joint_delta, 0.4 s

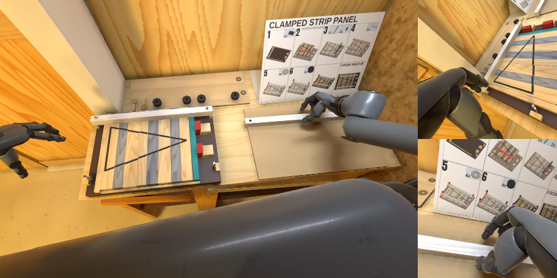R joints -18 87 -29 108 27 -17 89, 447 -453 60, 5 31 -95, 91 -40 -8, 18, tips 17 22 124, 26 71 125, 6 44 75, -13 40 67. L joints -25 48 22 131 73 -74 -27, 400 378 191, 1 0 -100, -78 62 -1, 96, tips 17 13 122, 29 -106 123, 6 -107 125, -18 -107 121. Torso joints 834. Base. Head -12 63. Camera 112 -13 678, 44 -9 -89, -21 -98 0

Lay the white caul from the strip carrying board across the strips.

R522453477468485497478499t500501500i500499500m500500500r500500500 L500500500500500500499500 B500500500 E499499
